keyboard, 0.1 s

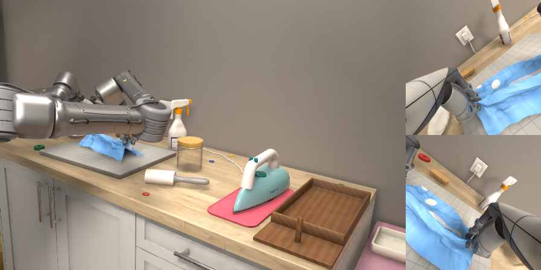R -270 388 1345, 1 100 1, 57 -1 82, 0, tips 16 33 133, 24 48 133, 4 49 134, -11 51 132. L -448 389 1482, 1 100 1, -57 1 -82, 0, tips 16 -37 133, 25 -49 134, 8 -51 135, -11 -51 131. Base. Camera 471, 1 25 97, 100 -5 0

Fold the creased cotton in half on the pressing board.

R> a6 r11 s7 e1 L> a5 r11 s7 e1
